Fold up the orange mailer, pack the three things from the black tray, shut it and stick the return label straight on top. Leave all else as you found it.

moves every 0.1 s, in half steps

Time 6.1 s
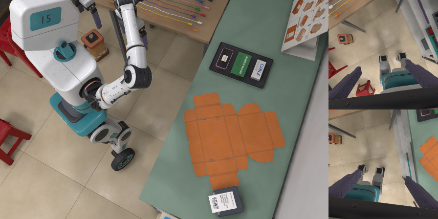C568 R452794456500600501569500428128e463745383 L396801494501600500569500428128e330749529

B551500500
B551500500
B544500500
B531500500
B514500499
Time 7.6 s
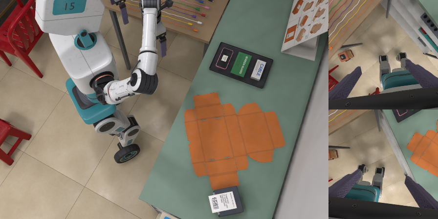C568 R474794447500600500547500412128e468745377 L430802499500600500547500412128e375749551

B500500428
B500500424
B500500421
B500500419
L501500498 B500500419
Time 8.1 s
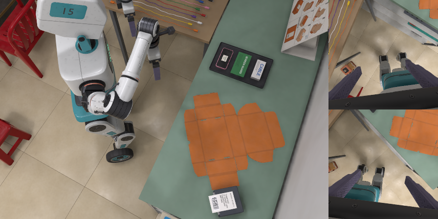C568 R472794419500600500519500402128e445745354 L445802482500600500519500402128e407749548

B500500419
L500500500 B500500419
B500500420
B500500422
B500500426
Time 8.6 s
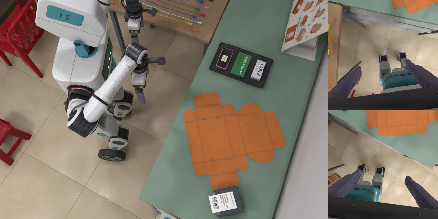C568 R461794393500600500489500401128e416745339 L455802461500600500489500401128e439749535

B500500430
B500500435
B500500441
B500500447
B500500454
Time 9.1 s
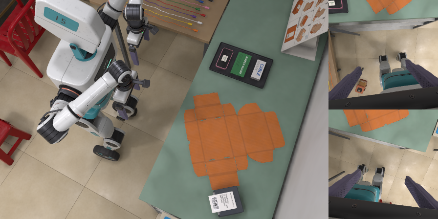C568 R448794376500600500467500406128e391745334 L457802444500600500467500406128e459749519

B500500461
R501500503 B500500469
L499500502 B500500477
B500500486
L501500503 B500500494
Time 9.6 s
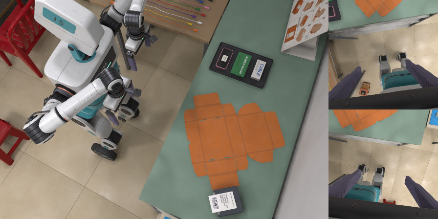C568 R442794370500600500458500409128e380745333 L457802437500600500458500409128e467749510

hold
hold
hold
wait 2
L497502495499498502500
L493506487496494507500
